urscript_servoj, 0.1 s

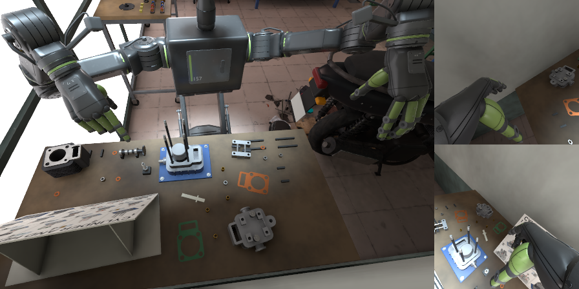R joints 92 65 -43 106 102 -98 31, 402 -270 1105, -10 23 -97, 94 34 -1, 72, tips 15 -12 123, 16 104 124, 6 45 82, -10 41 79, -22 39 81. L joints 123 49 -79 80 86 -98 31, 515 300 1172, 0 0 -100, -100 0 0, 96, tips 15 12 123, 21 -106 124, 4 -106 125, -13 -107 122, -28 -104 102. Torso joints 298. Base. Camera 760 -98 1498, -54 12 -83, 17 99 3
servoj([1.6074, 1.1399, -0.7426, 1.8531, 1.7868, -1.7136, 0.5408]) # right
rq_move(64) # right
set_thumb([0.015, -0.012, 0.123]) # right
set_index([0.016, 0.104, 0.124]) # right
set_middle([0.006, 0.045, 0.082]) # right
set_ring([-0.010, 0.041, 0.079]) # right
set_little([-0.022, 0.039, 0.081]) # right
servoj([2.1538, 0.8553, -1.3831, 1.3953, 1.5070, -1.7023, 0.5342]) # left
rq_move(0) # left
set_thumb([0.015, 0.012, 0.123]) # left
set_index([0.021, -0.106, 0.124]) # left
set_middle([0.004, -0.106, 0.125]) # left
set_ring([-0.013, -0.107, 0.122]) # left
set_little([-0.028, -0.104, 0.102]) # left
set_torso([0.298])
set_base([0.000, 0.000, 0.0000])

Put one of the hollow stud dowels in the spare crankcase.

rq_move(65) # right
set_index([0.016, 0.106, 0.124]) # right
set_middle([0.007, 0.043, 0.075]) # right
set_ring([-0.010, 0.039, 0.070]) # right
set_little([-0.021, 0.039, 0.061]) # right
